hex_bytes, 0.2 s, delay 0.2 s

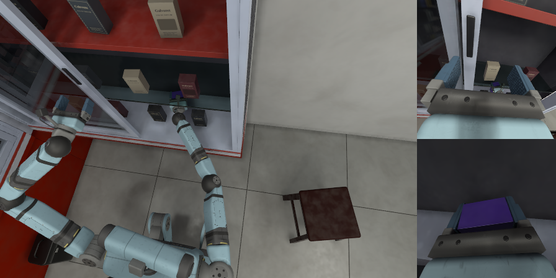R -306 1233 762, -8 9 99, 100 0 8, 69. L -559 732 443, 18 -1 98, 98 0 -18, 94. Camera 2116, -10 93 36, 99 10 0

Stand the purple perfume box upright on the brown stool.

8727D467880080080051B800800800800800800000
